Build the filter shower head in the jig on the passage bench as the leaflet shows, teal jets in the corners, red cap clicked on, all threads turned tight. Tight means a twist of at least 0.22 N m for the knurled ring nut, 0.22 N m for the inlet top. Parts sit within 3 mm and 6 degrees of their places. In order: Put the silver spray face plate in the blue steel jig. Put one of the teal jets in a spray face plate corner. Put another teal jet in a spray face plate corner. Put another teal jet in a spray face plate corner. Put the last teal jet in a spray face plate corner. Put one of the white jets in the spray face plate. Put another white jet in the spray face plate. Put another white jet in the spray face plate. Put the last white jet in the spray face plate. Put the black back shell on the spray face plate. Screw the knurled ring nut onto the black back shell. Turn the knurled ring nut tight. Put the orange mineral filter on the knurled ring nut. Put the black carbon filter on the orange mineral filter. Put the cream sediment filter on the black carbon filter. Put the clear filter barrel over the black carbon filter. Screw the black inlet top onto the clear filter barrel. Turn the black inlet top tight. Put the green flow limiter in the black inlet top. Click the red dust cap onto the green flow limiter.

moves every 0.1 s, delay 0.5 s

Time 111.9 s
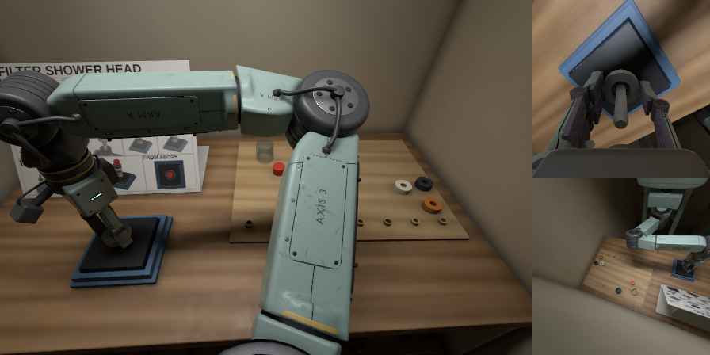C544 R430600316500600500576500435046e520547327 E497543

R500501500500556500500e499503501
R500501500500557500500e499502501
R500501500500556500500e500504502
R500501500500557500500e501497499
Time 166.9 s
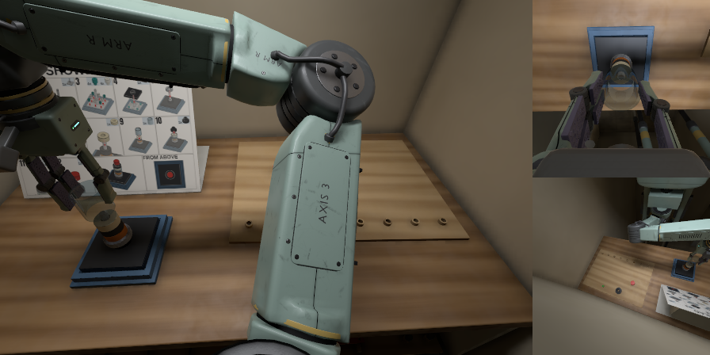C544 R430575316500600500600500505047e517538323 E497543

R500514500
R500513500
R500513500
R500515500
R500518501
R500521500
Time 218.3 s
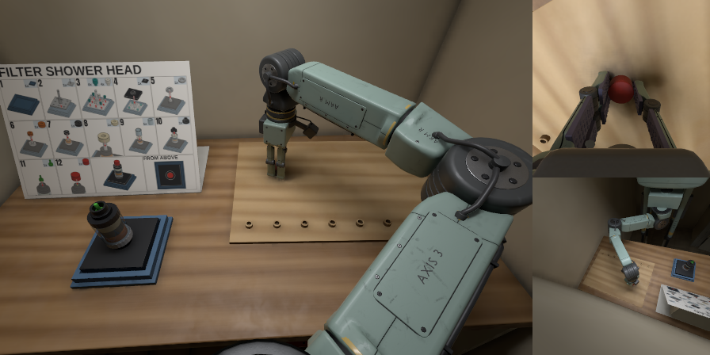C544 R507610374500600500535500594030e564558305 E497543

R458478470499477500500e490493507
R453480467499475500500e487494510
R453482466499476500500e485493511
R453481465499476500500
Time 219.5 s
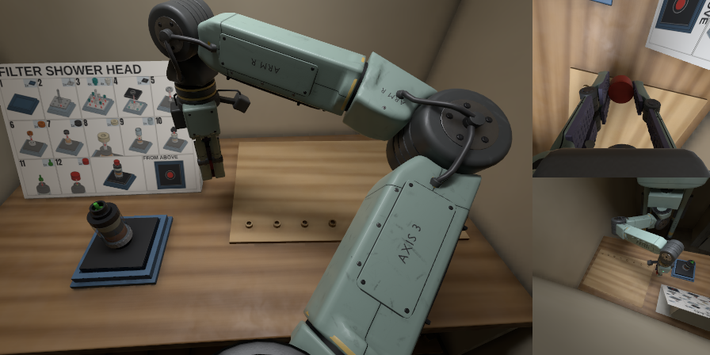C544 R466584343500600500464500593030e546544314 E497543

R461488472500481501500e462495510
R471497479500486501500
R483505488499491501500
R493508495
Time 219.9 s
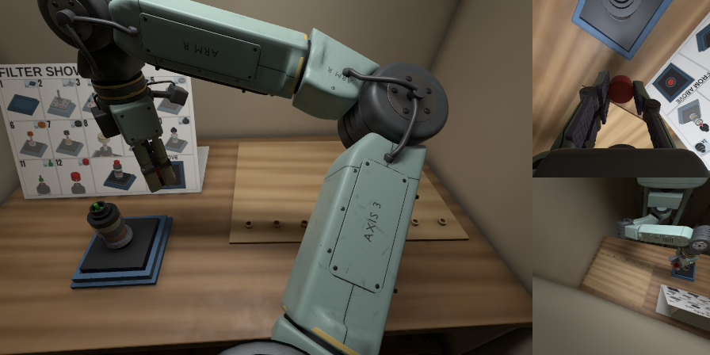C544 R446576328500600500433500574030e529539320 E497543

R499507499
R500503500500500500500
R500501500
hold
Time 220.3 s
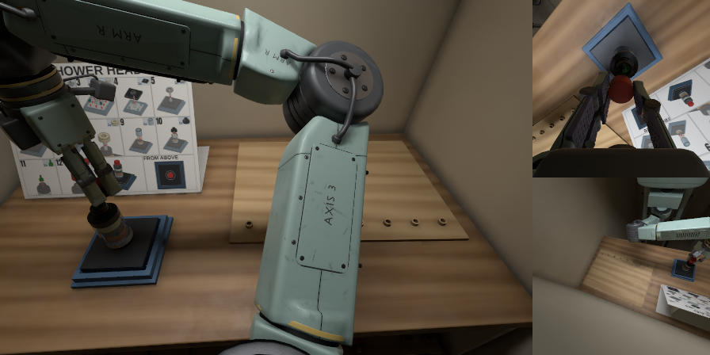C544 R431572317500600500416500554030e517538323 E497543

hold
R500504500
R500509500
R500511500
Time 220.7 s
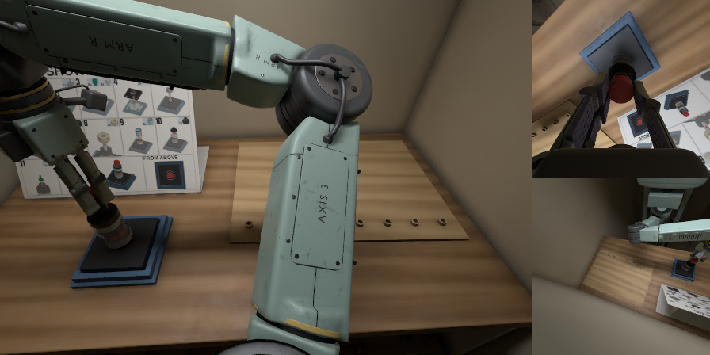C544 R430575316500600500415500553030e516539324 E497543

R500510500
R500507500
R500506500
R500506500
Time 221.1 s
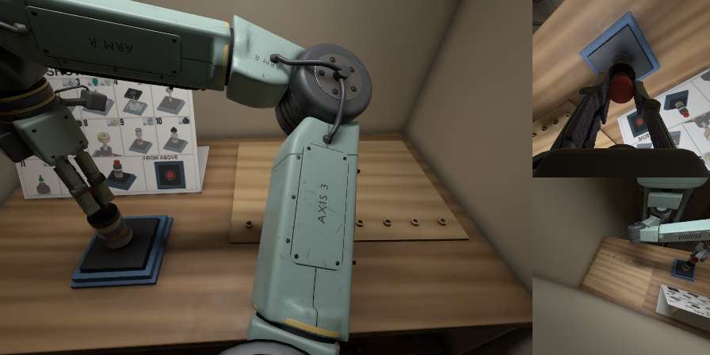C544 R430576316500600500415500553030e517539324 E497543

R500508500
R500508500
hold
R500504500
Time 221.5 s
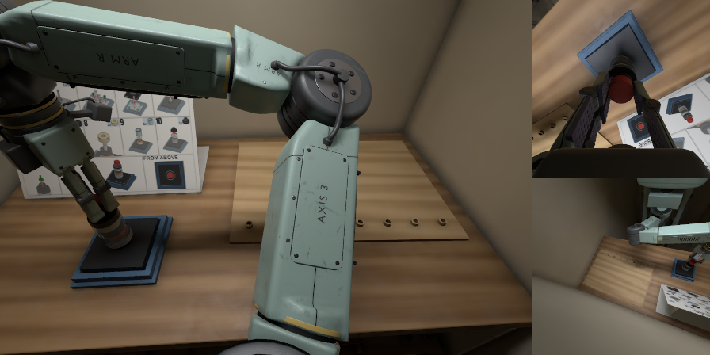C544 R430580316500600500415500553030e517540325 E497543

R500502500
R500501500
hold
hold
R500501500500500500513
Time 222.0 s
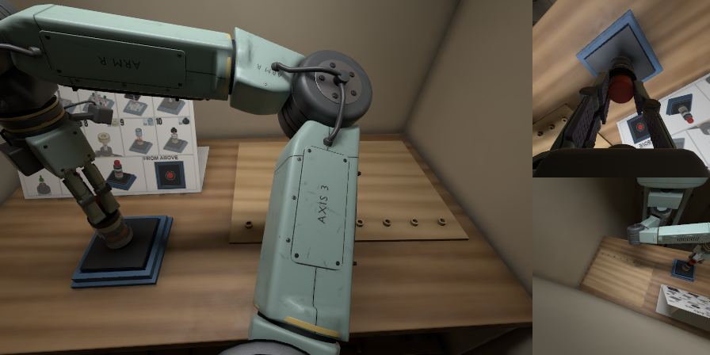C544 R430580316500600500415500553030e517541325 E497543

hold
hold
hold
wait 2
R500494500
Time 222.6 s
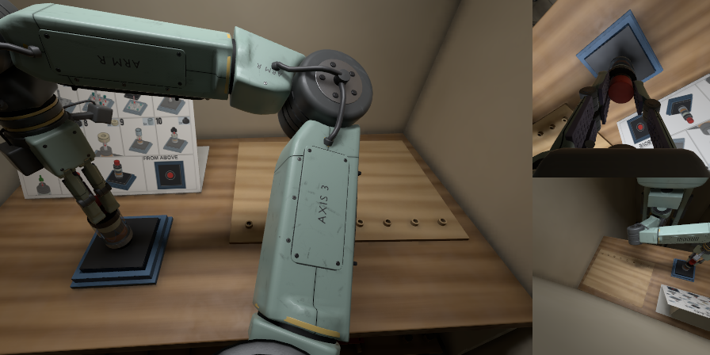C544 R430580316500600500415500553034e518540325 E497543

R500484500
R500477493
R500477481e495489495
R501482470e495490495
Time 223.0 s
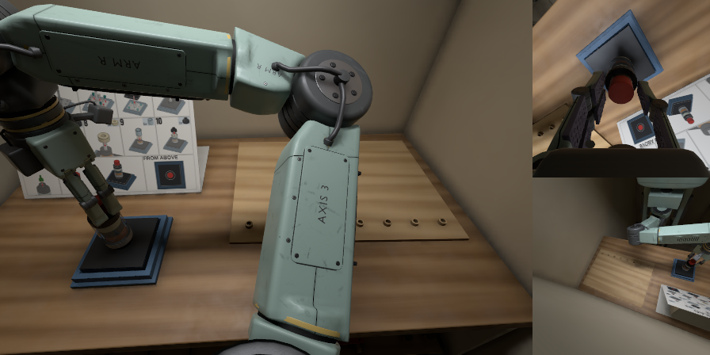C544 R430580316500600500415500553044e518540325 E497543

R501490461
R501496458
R500498457e492491496
R501499462e487501503
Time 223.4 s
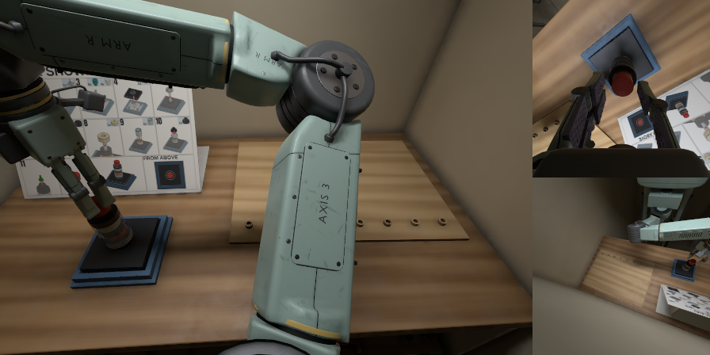C544 R430572313500600500415500553044e516536323 E497543

R501499471e487505505
R500499482e491502503
R500500492
R500500498
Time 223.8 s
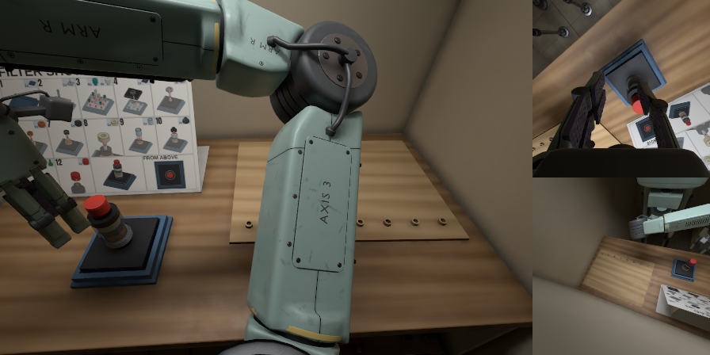C544 R431569295500600501415500553044e514532320 E497543

hold
hold
hold
hold
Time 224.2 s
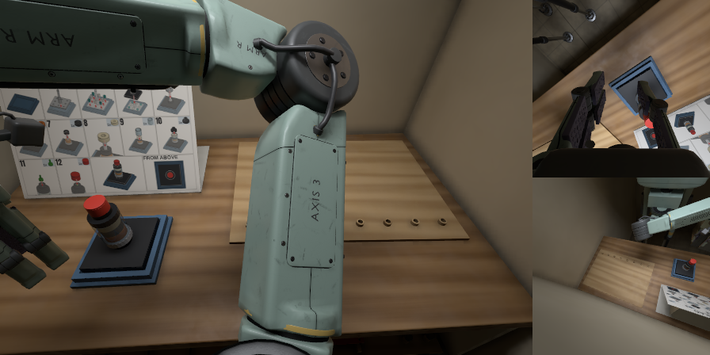C544 R431568286500600500415500553044e510532321 E497543

hold
hold
hold
hold
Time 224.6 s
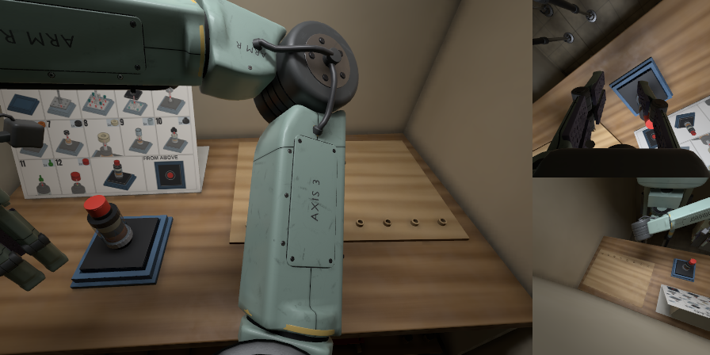C544 R431568286500600500415500553044e510532321 E497543

hold
hold
hold
hold
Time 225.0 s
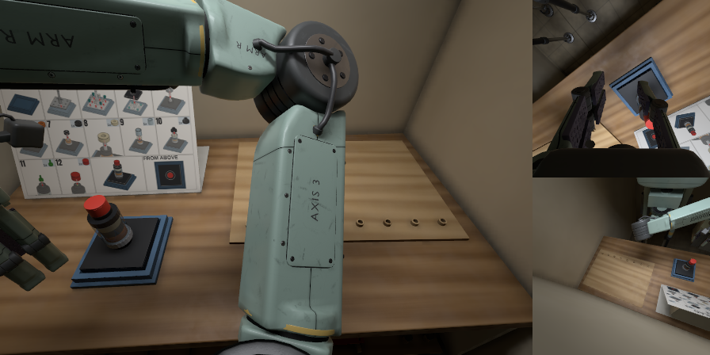C544 R431568286500600500415500553044e510532321 E497543

hold
hold
hold
hold
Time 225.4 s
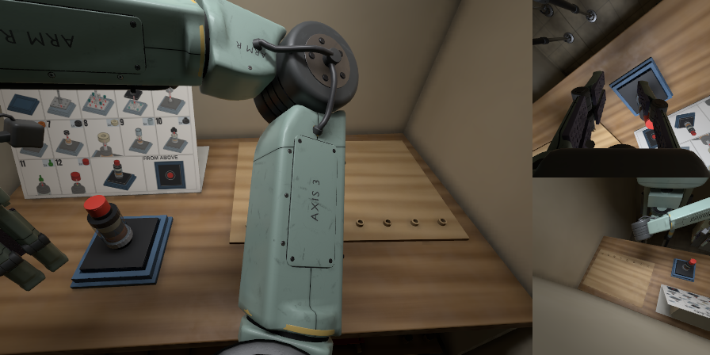C544 R431568286500600500415500553044e510532321 E497543

done
